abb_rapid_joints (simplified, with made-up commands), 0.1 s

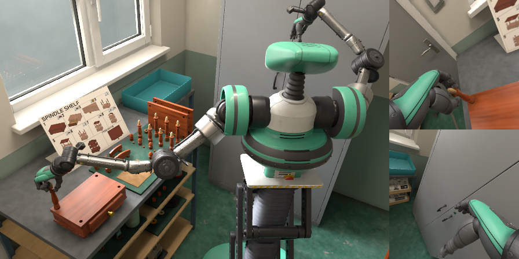R joints 113 37 -74 79 -103 94 -140, 556 -169 570, 0 0 -100, 100 0 0, 96, tips 15 -12 123, 21 106 124, 4 106 125, -13 107 122, -28 104 102. L joints -28 45 103 57 35 -67 -23, -71 876 198, 0 6 -100, -30 -95 -6, 17, tips 16 -35 123, 24 -69 124, 4 -65 124, -10 -40 66, -22 -39 60. Torso joints 367. Base. Camera -993 400 1112, 82 -5 -57, -4 -100 3
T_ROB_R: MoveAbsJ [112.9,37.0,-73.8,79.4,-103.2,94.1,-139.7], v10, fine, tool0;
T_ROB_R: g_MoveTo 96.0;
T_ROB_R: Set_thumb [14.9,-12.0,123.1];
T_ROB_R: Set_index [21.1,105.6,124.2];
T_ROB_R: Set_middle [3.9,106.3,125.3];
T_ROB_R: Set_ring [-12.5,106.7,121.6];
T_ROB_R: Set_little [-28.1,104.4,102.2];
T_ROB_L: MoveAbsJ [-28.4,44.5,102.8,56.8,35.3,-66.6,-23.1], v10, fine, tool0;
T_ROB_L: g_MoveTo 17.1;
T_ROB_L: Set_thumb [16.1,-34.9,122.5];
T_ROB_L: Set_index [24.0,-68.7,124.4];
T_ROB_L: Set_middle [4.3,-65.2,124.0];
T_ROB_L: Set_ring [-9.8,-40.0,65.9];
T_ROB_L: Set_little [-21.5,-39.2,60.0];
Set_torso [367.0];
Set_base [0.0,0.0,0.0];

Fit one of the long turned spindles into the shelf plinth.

T_ROB_L: MoveAbsJ [-28.6,44.6,102.9,57.2,35.3,-66.9,-23.0], v20, fine, tool0;
T_ROB_L: g_MoveTo 18.7;
T_ROB_L: Set_thumb [16.2,-34.3,122.3];
T_ROB_L: Set_index [24.0,-69.5,124.3];
T_ROB_L: Set_middle [4.4,-66.1,124.0];
T_ROB_L: Set_ring [-9.8,-40.1,65.7];
T_ROB_L: Set_little [-21.8,-39.1,59.3];
Set_base [-0.1,0.1,0.0];
